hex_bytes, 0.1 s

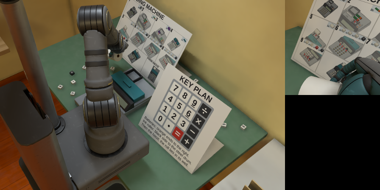R -111 974 1118, -41 88 26, 72 14 68, 29, tips 12 10 104, 12 65 105, 5 37 53. Base. Camera 1101, 1 75 66, 100 -1 0

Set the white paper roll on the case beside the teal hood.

7FD8007FD800800800D5B8008008008008008008008008008996CC802
